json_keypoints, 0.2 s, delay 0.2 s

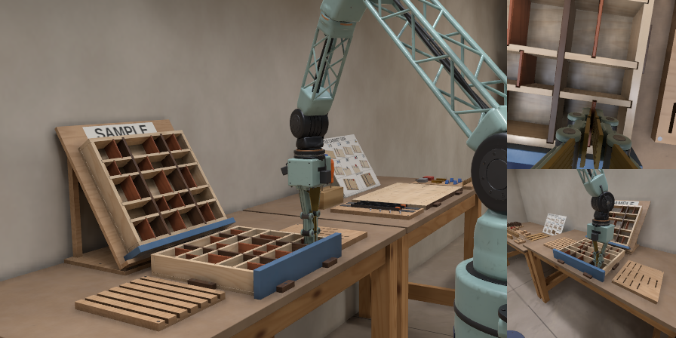R 676 -369 60, 0 0 -100, 3 -100 0, 3. Camera -177 1108 477, 58 -81 -12, -82 -58 -2
{"arm": {"points": [676.3, -368.6, 179.6, 675.8, -357.1, 59.6, 676.4, -380.5, 59.6]}}

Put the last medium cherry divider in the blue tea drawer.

{"arm": {"points": [675.9, -369.4, 177.6, 675.7, -349.8, 57.7, 676.7, -388.1, 57.5]}}
